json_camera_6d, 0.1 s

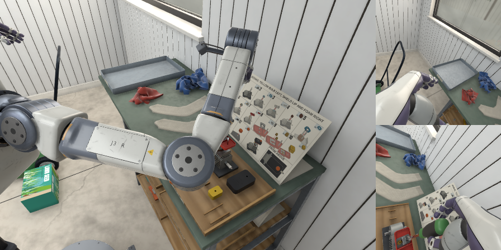R 145 -111 749, 1 78 63, 27 -60 75, 38, tips 15 20 124, 24 74 125, 6 73 125, -10 40 65, -21 39 59. L -705 -350 912, 76 45 46, 19 53 -83, 96, tips 15 12 123, 21 -106 124, 4 -106 125, -13 -107 122, -28 -104 102. Camera 739, 0 -78 -63
{"right": {"position": [0.145, -0.111, 0.749], "rotation": [-0.961, -0.169, 0.217, 0.275, -0.604, 0.748], "gripper": 0.038, "thumb": [0.015, 0.020, 0.124], "index": [0.024, 0.074, 0.125], "middle": [0.006, 0.073, 0.125], "ring": [-0.010, 0.040, 0.065], "little": [-0.021, 0.039, 0.059]}, "left": {"position": [-0.705, -0.350, 0.912], "rotation": [0.617, -0.717, -0.325, 0.186, 0.534, -0.825], "gripper": 0.096, "thumb": [0.015, 0.012, 0.123], "index": [0.021, -0.106, 0.124], "middle": [0.004, -0.106, 0.125], "ring": [-0.013, -0.107, 0.122], "little": [-0.028, -0.104, 0.102]}}

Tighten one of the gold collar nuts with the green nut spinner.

{"right": {"position": [0.145, -0.110, 0.748], "rotation": [-0.966, 0.169, -0.197, -0.260, -0.606, 0.752], "gripper": 0.038, "thumb": [0.015, 0.020, 0.124], "index": [0.024, 0.073, 0.125], "middle": [0.006, 0.073, 0.125], "ring": [-0.010, 0.040, 0.066], "little": [-0.021, 0.039, 0.060]}, "left": {"position": [-0.705, -0.350, 0.911], "rotation": [0.617, -0.717, -0.325, 0.186, 0.534, -0.825], "gripper": 0.096, "thumb": [0.015, 0.012, 0.123], "index": [0.021, -0.106, 0.124], "middle": [0.004, -0.106, 0.125], "ring": [-0.013, -0.107, 0.122], "little": [-0.028, -0.104, 0.102]}}
